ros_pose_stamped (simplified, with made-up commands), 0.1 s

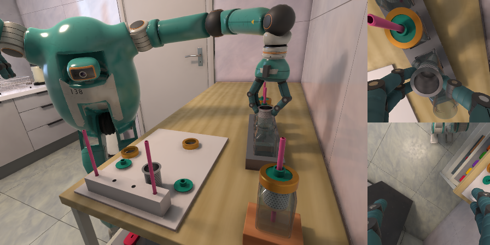R 395 -193 303, 0 0 -100, 0 100 0, 126, tips 0 -75 146, 12 74 147, -12 74 147. L 497 544 132, -5 -2 -100, 88 48 -5, 32, tips 0 24 145, 12 -26 147, -12 -25 147. Base. Camera 981 178 337, -90 20 -38, 25 96 -8
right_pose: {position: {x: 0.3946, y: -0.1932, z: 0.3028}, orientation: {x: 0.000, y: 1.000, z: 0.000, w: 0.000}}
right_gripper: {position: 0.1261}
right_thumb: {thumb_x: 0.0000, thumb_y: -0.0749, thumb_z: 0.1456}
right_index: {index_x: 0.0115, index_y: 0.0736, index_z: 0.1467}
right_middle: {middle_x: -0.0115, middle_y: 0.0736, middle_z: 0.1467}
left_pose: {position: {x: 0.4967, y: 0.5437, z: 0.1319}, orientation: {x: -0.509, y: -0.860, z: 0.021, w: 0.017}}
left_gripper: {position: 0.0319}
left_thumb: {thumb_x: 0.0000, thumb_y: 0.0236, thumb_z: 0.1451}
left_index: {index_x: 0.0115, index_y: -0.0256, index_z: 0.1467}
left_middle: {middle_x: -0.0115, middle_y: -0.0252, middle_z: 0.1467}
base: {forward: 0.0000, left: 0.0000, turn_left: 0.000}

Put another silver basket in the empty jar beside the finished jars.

right_pose: {position: {x: 0.3947, y: -0.1933, z: 0.3025}, orientation: {x: 0.000, y: 1.000, z: 0.001, w: 0.000}}
left_pose: {position: {x: 0.4963, y: 0.5434, z: 0.1262}, orientation: {x: -0.509, y: -0.860, z: 0.021, w: 0.018}}
left_gripper: {position: 0.0172}
left_thumb: {thumb_x: 0.0000, thumb_y: 0.0160, thumb_z: 0.1430}
left_index: {index_x: 0.0115, index_y: -0.0179, index_z: 0.1449}
left_middle: {middle_x: -0.0115, middle_y: -0.0162, middle_z: 0.1437}
base: {forward: -0.0001, left: 0.0000, turn_left: 0.000}
